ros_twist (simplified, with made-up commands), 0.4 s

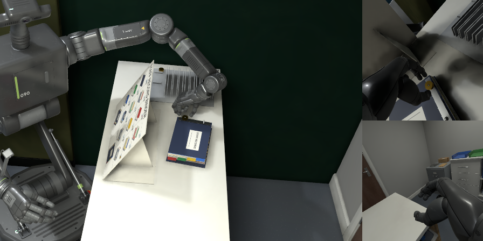R 590 -207 200, 45 71 -53, 89 -35 29, 35, tips 15 22 124, 24 72 125, 7 72 125, -10 40 66, -21 39 60. L 388 500 78, 2 -1 -100, 81 58 1, 33, tips 15 -23 124, 24 -71 125, 7 -71 125, -10 -41 66, -21 -40 59. Base. Camera 1427 -524 1383, -53 51 -68, 63 77 9

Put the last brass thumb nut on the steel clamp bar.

right_twist: {linear: {x: -0.002, y: 0.001, z: 0.001}, angular: {x: 0.00, y: 0.00, z: 0.00}}
right_gripper: {position: 0.035}
right_thumb: {thumb_x: 0.000, thumb_y: 0.000, thumb_z: 0.000}
right_index: {index_x: 0.000, index_y: 0.000, index_z: 0.000}
right_middle: {middle_x: 0.000, middle_y: 0.000, middle_z: 0.000}
right_ring: {ring_x: 0.000, ring_y: 0.000, ring_z: 0.000}
right_little: {little_x: 0.000, little_y: 0.000, little_z: 0.000}
left_twist: {linear: {x: -0.084, y: 0.029, z: 0.095}, angular: {x: -0.14, y: -0.40, z: 1.33}}
left_gripper: {position: 0.033}
left_thumb: {thumb_x: 0.000, thumb_y: 0.000, thumb_z: 0.000}
left_index: {index_x: 0.000, index_y: 0.000, index_z: 0.000}
left_middle: {middle_x: 0.000, middle_y: 0.000, middle_z: 0.000}
left_ring: {ring_x: 0.000, ring_y: 0.000, ring_z: 0.000}
left_little: {little_x: 0.000, little_y: 0.000, little_z: 0.000}
cmd_vel: {linear: {x: 0.000, y: 0.000}, angular: {z: 0.000}}
